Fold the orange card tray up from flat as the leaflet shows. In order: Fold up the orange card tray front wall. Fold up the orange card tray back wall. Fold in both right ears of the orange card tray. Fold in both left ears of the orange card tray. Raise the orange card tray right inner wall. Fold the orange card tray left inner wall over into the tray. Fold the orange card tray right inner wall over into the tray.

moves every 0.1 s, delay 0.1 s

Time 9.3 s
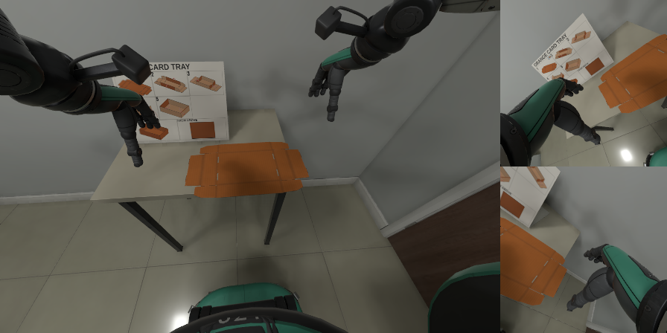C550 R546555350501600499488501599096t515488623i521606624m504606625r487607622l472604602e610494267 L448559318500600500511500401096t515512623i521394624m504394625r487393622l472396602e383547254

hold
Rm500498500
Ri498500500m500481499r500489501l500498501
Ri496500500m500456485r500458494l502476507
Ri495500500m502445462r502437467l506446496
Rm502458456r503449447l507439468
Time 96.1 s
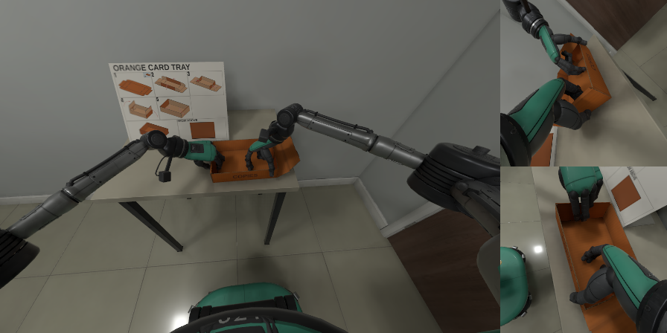C550 R512616345512593467423530556075t515503625i524592625m508595625r490540566l479539560e590557296 L469618351512595528403517483009t516463622i524439625m506438624r490457558l478459552e400572263

Rm496504502
hold
Rm496503503
Lt500473487m500518490r500500498l500499499
Rm497503503
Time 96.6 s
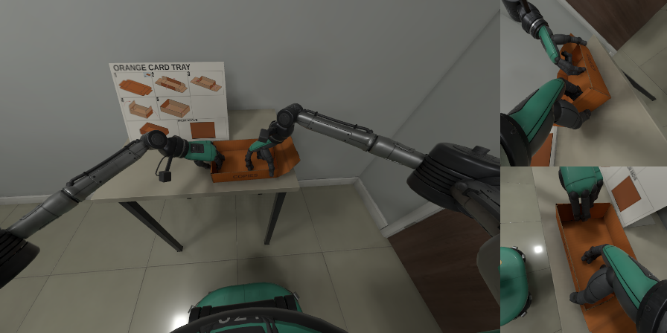C550 R511616345512593467422530555075t515503625i524592625m506594625r490540566l479539560e590557296 L469618350512595528403517483008t516462623i523440625m505439624r490457557l478459552e400572263

Rm497502502
hold
Rm497501502
hold
L499499504t499473487m503518490
Rm497500502
Rt500500499
hold
Rm497499501
hold
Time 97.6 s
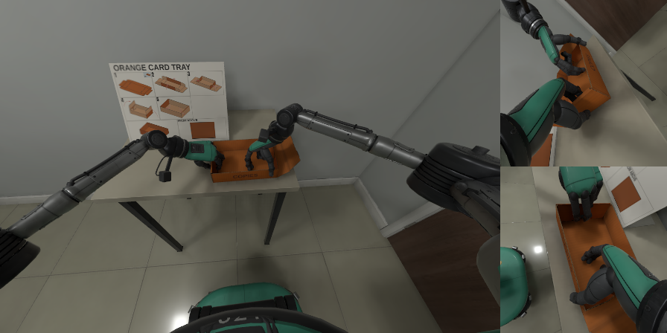C550 R511616345512593467422530555075t515503624i524592625m506593625r490540566l479539560e590557296 L469618350512595528403517483007t515462623i522441625m502440624r490456556l478458551e400572263

Rm497498501
Rm497498502 Lt498473487i498517492m503519489
R506513497m497497502
Rt500500501m497497503 Lm501518490
Lm496513494
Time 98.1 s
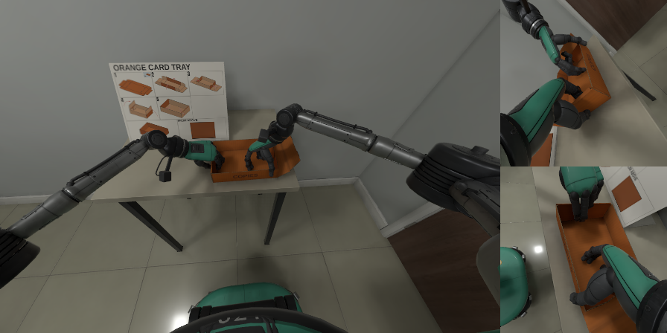C550 R511616345512593467422530555075t515502624i524592625m506593625r490540566l479539560e590557296 L469618350512595528403517483006t515462623i523442624m510441623r490457556l478458551e400572263

L497498502
Rm498497502 L496497502i498516493m497515493
Rm498496503 L497497503
Lt498475488m498516491
hold
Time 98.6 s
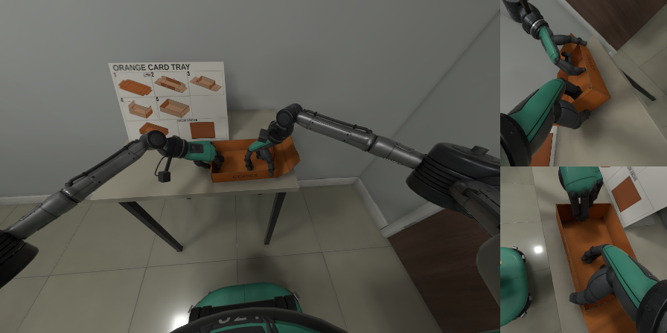C550 R511616345512594467422530555075t515502625i524592625m506593625r490540566l479539560e590557296 L469618350512595528403517483006t515461623i523441624m507440624r490456556l478458551e400572262

hold
Rm497496502 L499506507501501500500t498483493i499511496m498511495e503499504
Rt499502499 L500514510501502500500t499496499i500503499m499503499
Rm498495501 L499515508499502500500t500501500i500499500m500499500
Rt500500499 L498515505i499498500m500498500
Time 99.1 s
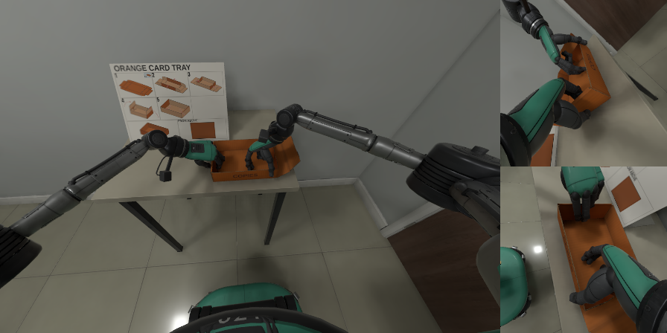C549 R512616346513594467423530556074t515503625i524592625m505591626r490540566l479539560e590557297 L469619353513595530403518485007t515463623i524441624m507440624r490456555l478458550e401572265

Rt500499500 L498515505t500500499i499498500m500498500r500500501
Rm500497502 Lt499501499i500497500m500497500
Rm500498502
hold
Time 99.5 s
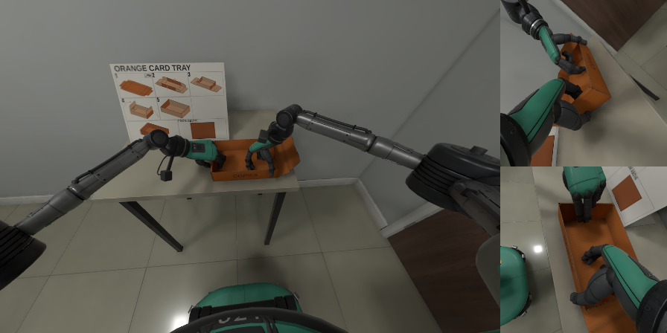C549 R512616345513593467423530556073t515503624i524592625m505590625r490540566l479539560e590557297 L470619353513594530403518486013t515466623i523438625m508437624r490456555l478458550e402573265

Rm500499502 Lr500500502
Lt500499500m500501500
L497511503t501501501i500499500m499500500r500504511l501503509
Rm500500502 L496504505497501500500t502490498i500505499m498505499r500503509l501503507
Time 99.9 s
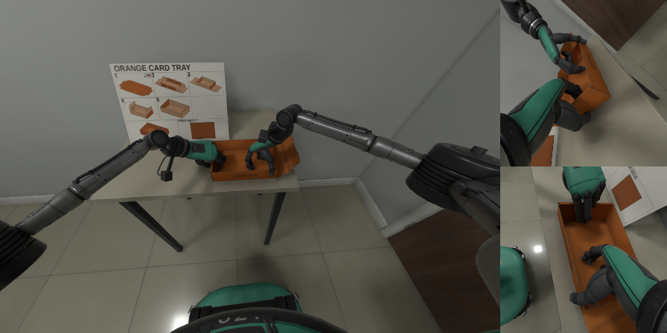C549 R512616345513593467423531556073t515502624i524592625m506590625r490540566l479539560e590557297 L470619353513594530403518486015t514466622i523436625m508436624r490456555l478458551e402573265

Rt500500501 L495498507497502500500t503477491i499512496m498511495r500502506l501501504
Rm500500503 L495498506t504470486i498517494m499516493r500499499l501499498
Rm499501503 L495498504t503475487m499515493
Rm499502503 L496499503t502475487i498512496m499513495r500499497l501499498
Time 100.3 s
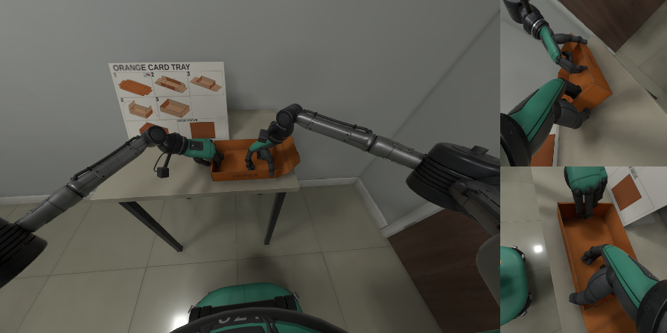C550 R512616345513593466423531556074t516501625i524592625m507589625r490540566l479539560e590557296 L468618353513595528402517488001t517458621i523442623m506441623r490458561l479460556e402572265

Rt499502500 Li498512496l500499498
Rt499502500m499503502 Li498513495m499514494r500499497l500500498
Rm498503502 Lt502476487i498515494m500516493l500500498
Rt499502499 L499499503t502475487m500516493r500499497l500499498
Rm498504502
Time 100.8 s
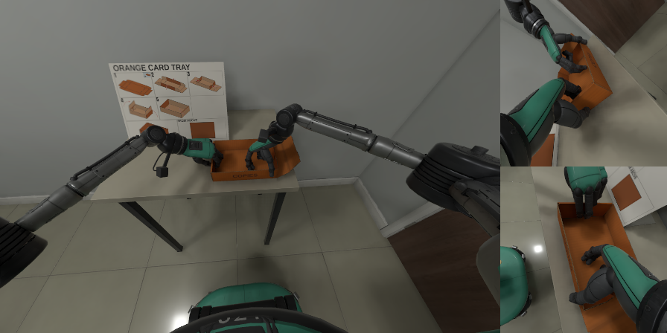C550 R512616345513593466423531556074t516502625i524592625m507590625r490540566l479539560e590557296 L468618353514595528402517488001t517457621i524442624m506441623r490457558l478459553e402572265

Rt499502500 L499499502500500500500
hold
Rt498501500m498505502
hold
Rt498502500m498506502 L499501502
Rm499506503 L501506503
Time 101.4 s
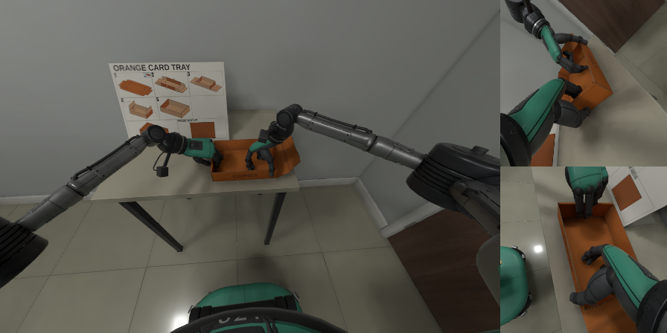C550 R512616345513593466423531556073t515503624i524592625m506590625r490540566l479539560e590557296 L468618354514595528402518488000t517457621i525442624m508441624r490457556l478458551e402572266

L503512503t500480490i497510496m498511495
Rm499506503 L503514503t500493497i499503499m499504499
Rt499500500m499506502 L504514503t501500500i500499500m500499500
Rm500506502 Lt500501500i501498500m501498500
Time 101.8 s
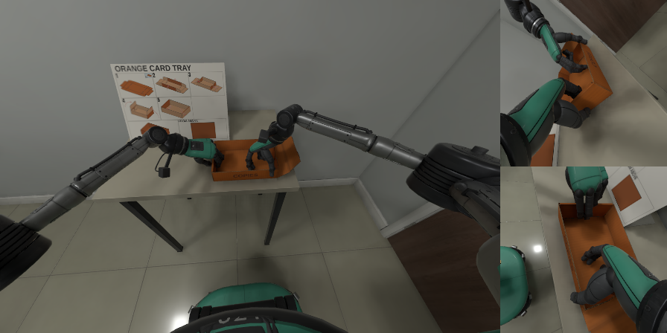C549 R512616346513593467423531556072t514504624i524592625m505591626r490540566l479539560e590557297 L469619355514595529402518488001t517459621i524443624m507442624r490457556l478458551e403573267

Rt500499501 Li501497500m501497500
Rm500507502 Lt500500499i501496500m500497500
Rm500507502 Lt500505500i500493501m500494501r500501502l500501501
Rt501501500 Lt499509501m499495501r500502504l500500503
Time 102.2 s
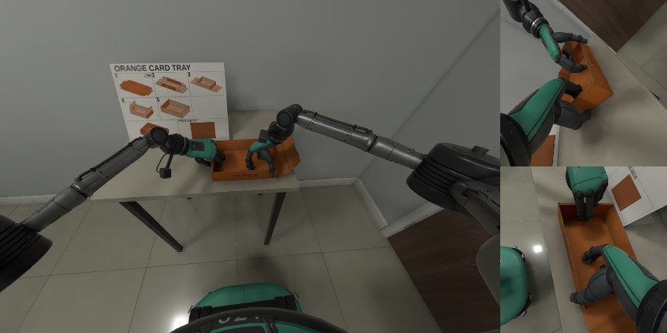C549 R512616345513593467423531556074t514502625i524592625m506591625r490540566l479539560e590557297 L469619355514594530402518488009t517463622i525439624m508438624r490457555l478458551e403573266

L501512501t498511502i499496501m499496501r500503510l500501504
Li499498501m499498501
Rt500500499 Lt498509502r499501509l501503504
R504511498t500497499i500502500m500510501 Lt498508502r499500508l501502503
